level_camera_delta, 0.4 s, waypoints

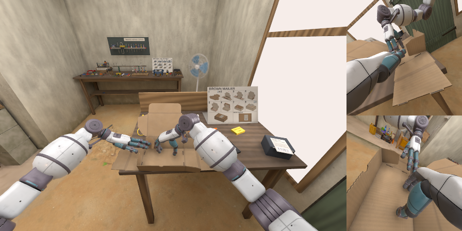R -37 570 524, 0 100 0, -96 0 28, 70, tips 21 13 154, 30 103 155, 5 104 154. L -266 595 531, 23 97 3, -97 23 -11, 35, tips 73 -128 92, 38 -177 119, 7 -190 125. Base. Head 0 31. Camera 1413, 0 52 85, 100 0 0

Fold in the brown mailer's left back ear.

R501514500500500501501t502500500i501501500m500500500 L517515516499499500500t499500500i500500500m499500500 B500500500
